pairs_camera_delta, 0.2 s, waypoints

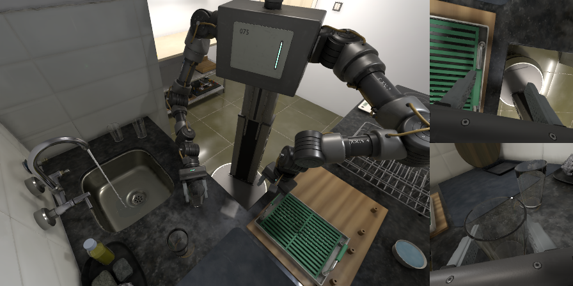R -72 216 769, 20 88 -43, -98 15 -16, 64. L 205 188 745, -19 67 72, -61 -66 45, 76. Base. Camera 1637, 3 -70 -72

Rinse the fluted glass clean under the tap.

R: position x=-56 y=-19 z=-4 rotation rx=+0.0 ry=+6.3 rz=+5.8 grip=-9 | L: position x=-70 y=-26 z=-5 rotation rx=+1.3 ry=-7.2 rz=+15.6 grip=+14 | base forward=+0 left=+0 turn_left=+0.0
